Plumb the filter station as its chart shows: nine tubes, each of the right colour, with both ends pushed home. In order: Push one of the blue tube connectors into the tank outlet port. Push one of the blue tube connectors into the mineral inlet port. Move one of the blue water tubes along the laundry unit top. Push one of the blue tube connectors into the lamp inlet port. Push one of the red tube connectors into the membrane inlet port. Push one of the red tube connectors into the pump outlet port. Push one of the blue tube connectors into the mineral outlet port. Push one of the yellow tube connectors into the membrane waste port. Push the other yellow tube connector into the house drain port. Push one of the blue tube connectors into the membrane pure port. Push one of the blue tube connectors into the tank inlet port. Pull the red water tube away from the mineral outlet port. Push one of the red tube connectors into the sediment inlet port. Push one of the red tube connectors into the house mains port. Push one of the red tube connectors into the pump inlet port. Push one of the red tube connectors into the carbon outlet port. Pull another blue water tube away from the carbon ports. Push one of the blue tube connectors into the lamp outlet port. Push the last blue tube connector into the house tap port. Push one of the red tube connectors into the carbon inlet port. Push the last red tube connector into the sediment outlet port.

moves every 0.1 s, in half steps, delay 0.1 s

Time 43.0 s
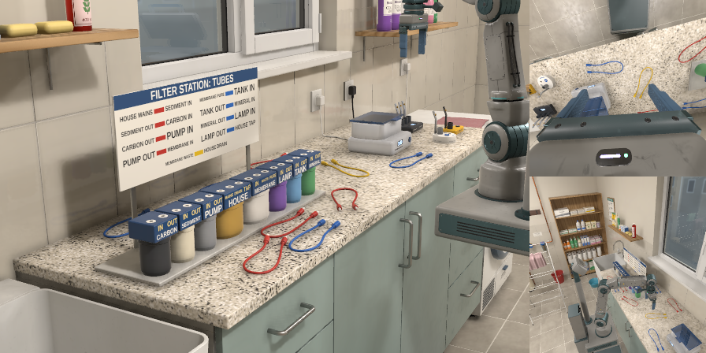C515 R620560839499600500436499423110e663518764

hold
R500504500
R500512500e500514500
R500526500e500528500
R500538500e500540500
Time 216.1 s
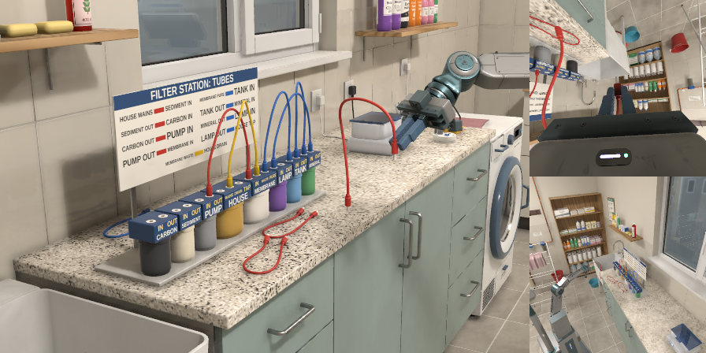C515 R566582611433558453558501419012e692559636

R500500500 B550498446
B554498442
B558497440
B562497435
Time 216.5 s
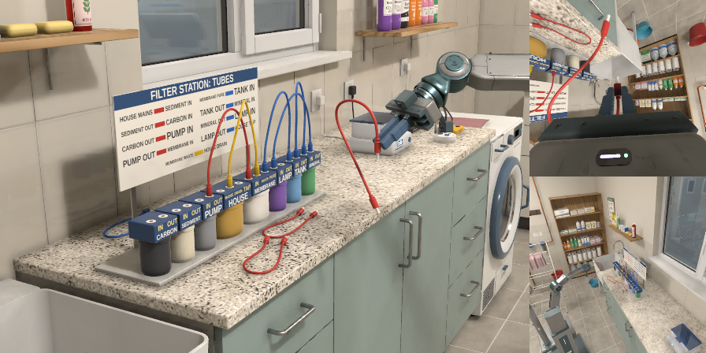C515 R557582614427558463546501411012e685559621

R498500501 B565496431
B568495429
B571495426
B573494425
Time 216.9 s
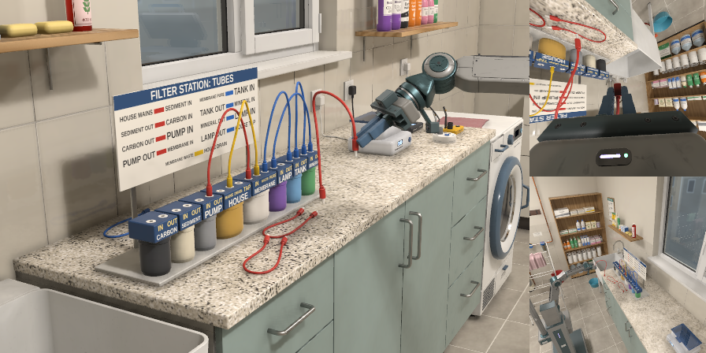C515 R546582620422558477529501404012e673559603

B575494424
B576494424
B576494426
B576494425
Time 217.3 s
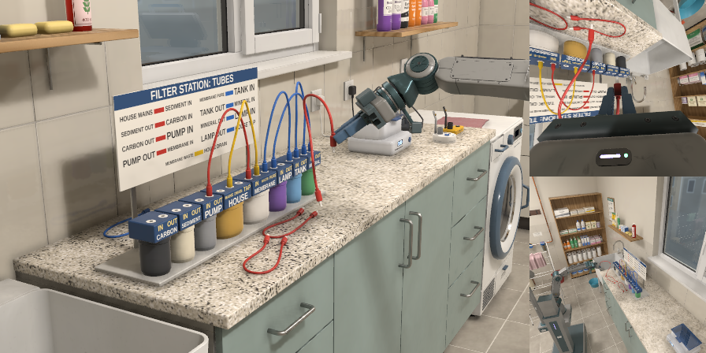C515 R535582631418558495507501400012e655559585

B576494426
B575494428
B573494429
B571494431
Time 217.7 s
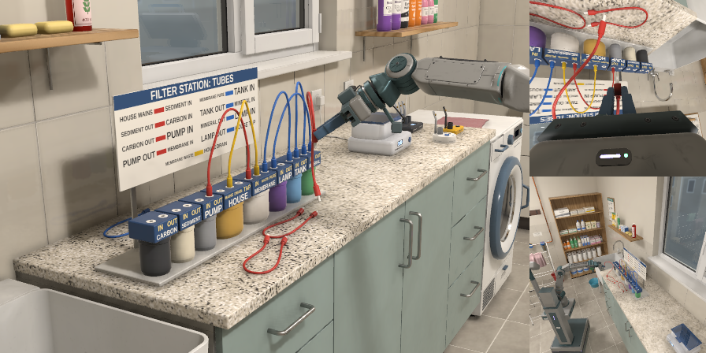C515 R526582642419558513484501401012e633559572

B569495434
B566495437
B563496440
B559496443
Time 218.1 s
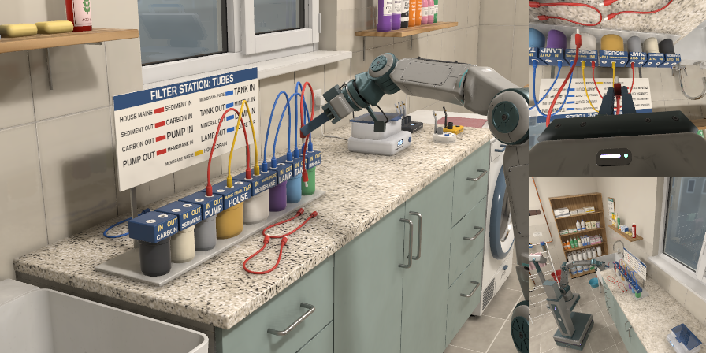C515 R520582655424558529465501406012e611559564

B555496448
B551497451
B546497457
B541498462
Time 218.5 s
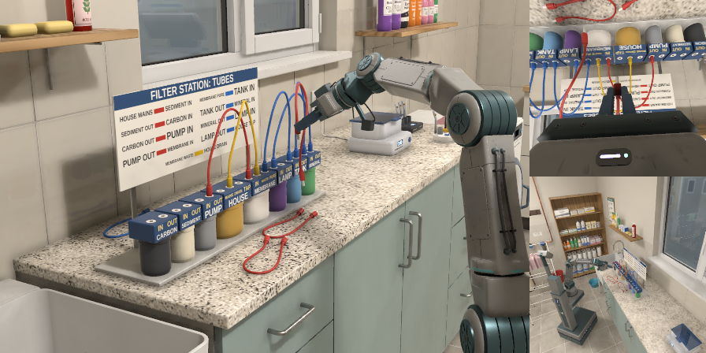C515 R518582665429558540451501413012e592559561

R500500500 B535498467
B530498474
B524499480
B518499487
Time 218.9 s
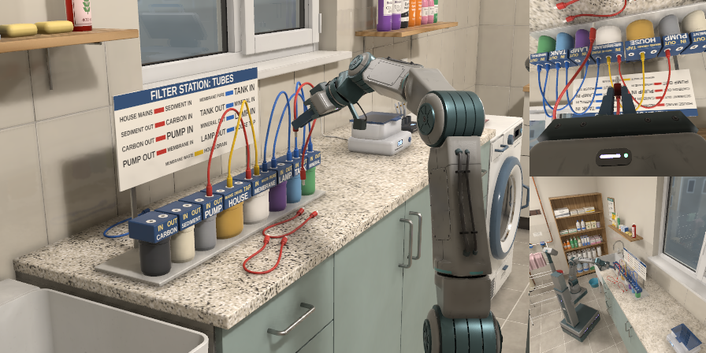C515 R517582674435558549440501420012e579559561

R499498498 B512499492
B506499495
hold
hold
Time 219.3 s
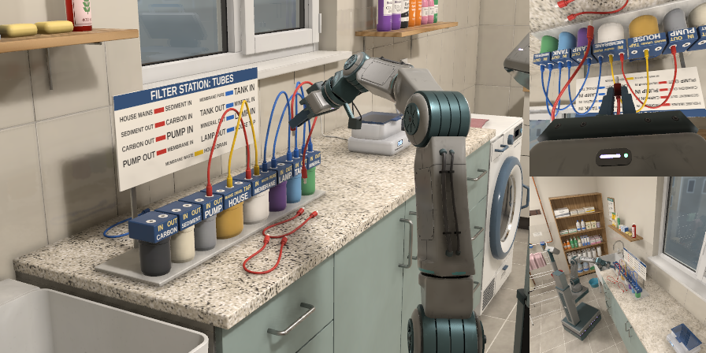C515 R515582675436558551438501422012e574559561

hold
hold
B500500500
hold
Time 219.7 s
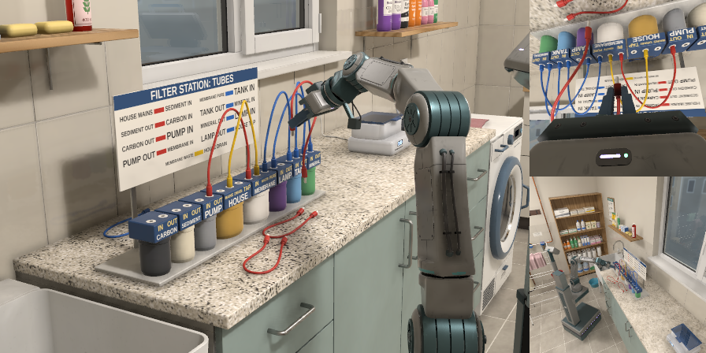C515 R515582675436558551438501421012e574559561

hold
hold
hold
hold
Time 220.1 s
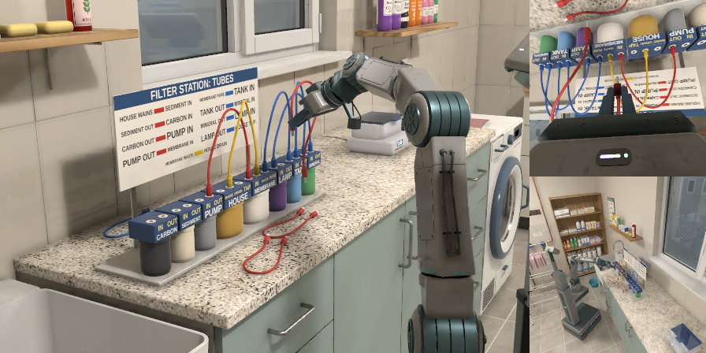C515 R515582675436558551438501421012e574559561

hold
R478538489
R454578480500498500500
R438596471500496500500
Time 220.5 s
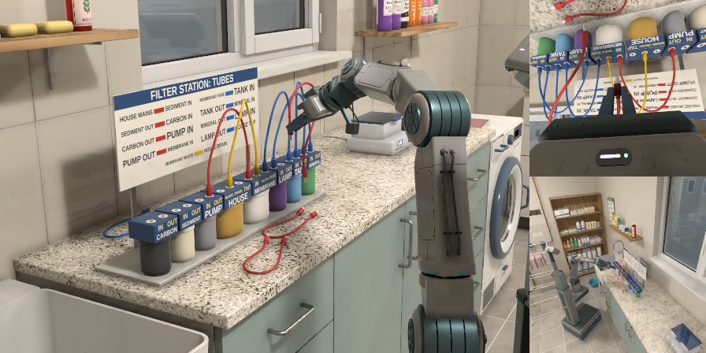C515 R512587674436558551438501421012e574559560

R438586463499496498500
R435554449500496500500
R430522436500496500500
R431504426500494500500
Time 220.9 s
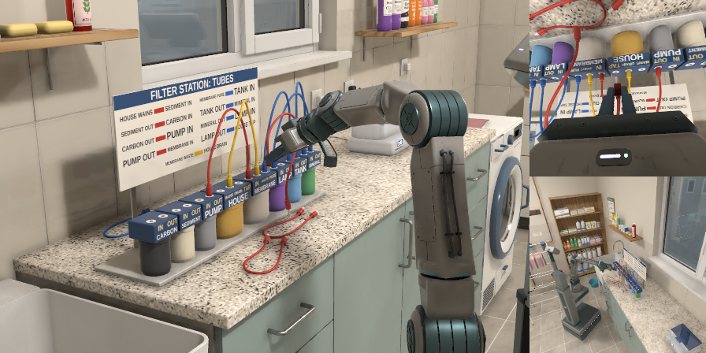C515 R498602665434558549441501420012e572558557

R433500421500494500500
R436498414500494500500
R439498408
R443498406500494500500
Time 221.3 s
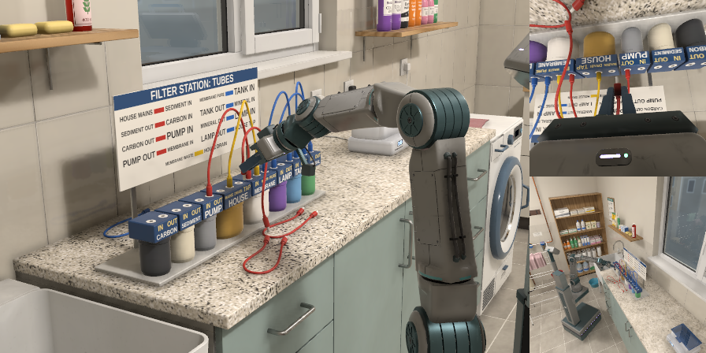C515 R484602648433558546444501417012e570556548

R443500406500494500500
R440506412500494500500
R435512420
R426518445500496500500
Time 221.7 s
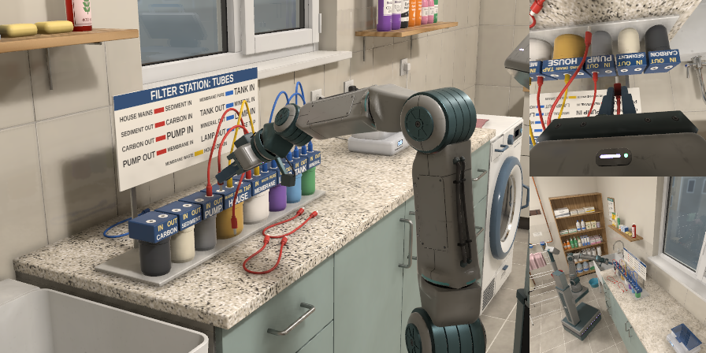C515 R472603629431558544447501415012e569555538

R418520472
R417520503
R424518520500498500500
R440516524
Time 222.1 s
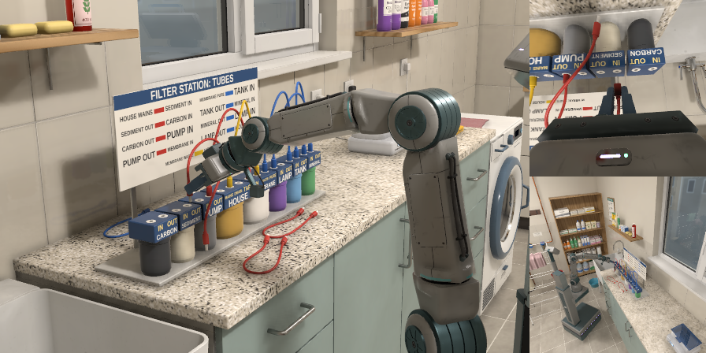C515 R455607624431558543448501415012e565556545

R455512523
R477506513
R494502506
hold
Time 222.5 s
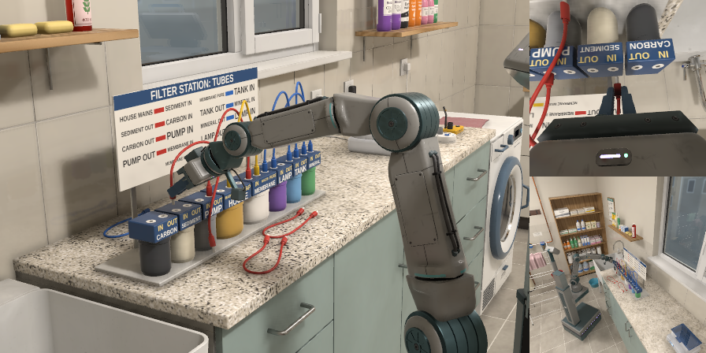C515 R447610628431558542448501414012e559559554

hold
hold
hold
R505508504502500503500
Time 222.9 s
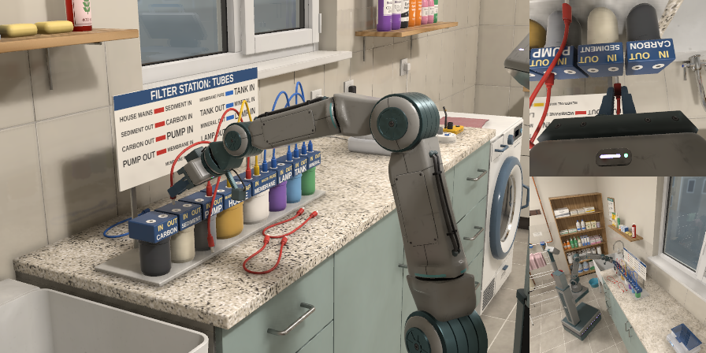C515 R448610628431558542448501414012e559559554

R508516507503500505500
R507514505503500505500
R503508501
R500506500
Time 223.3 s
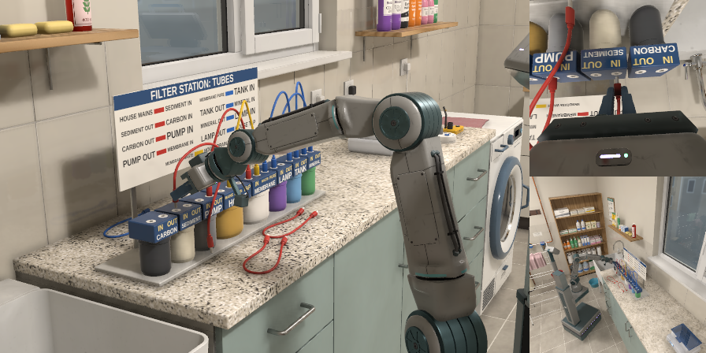C515 R449612629429555543448501414012e560559555

R501506502
R501512502
R502516499
R499522498
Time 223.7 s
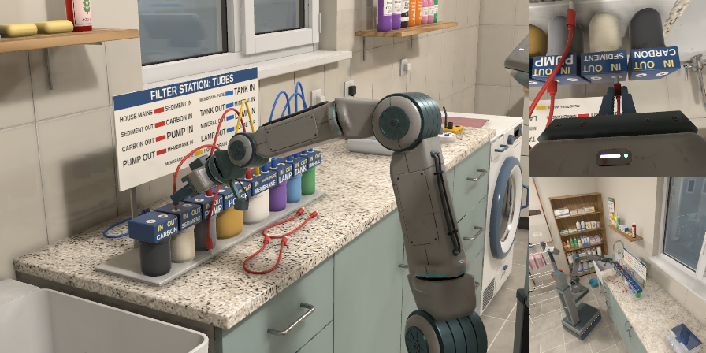C515 R449614629429555544448501414012e560559555

R499524498
R500524500
R500526500
R500524500
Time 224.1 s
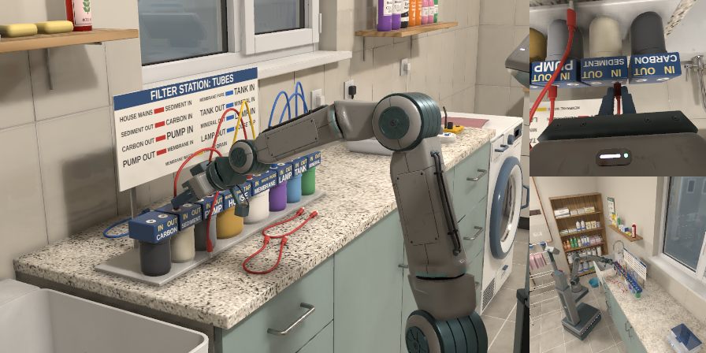C515 R449617629428554544448501415012e560559556

hold
R499506498
R499496498
R499494498
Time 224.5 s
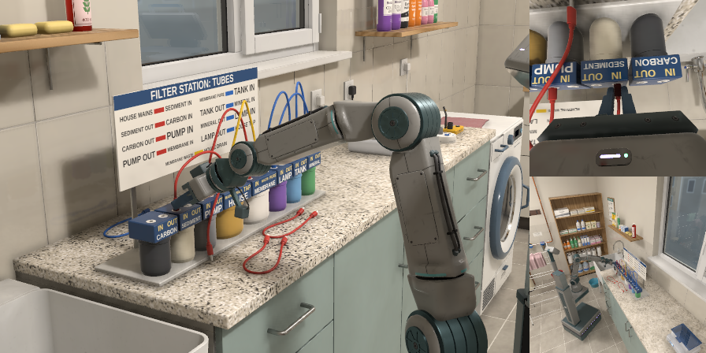C515 R449617629428554544448501415012e560559556

hold
hold
R499494498500500500517
hold
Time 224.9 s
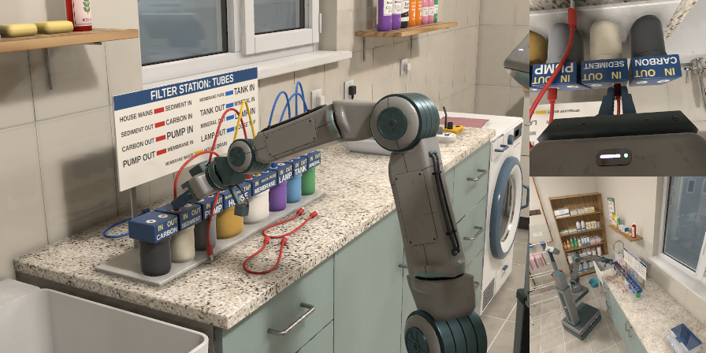C515 R449617629429556543448501415012e559559556

hold
R503502501
R518500492
R547494474
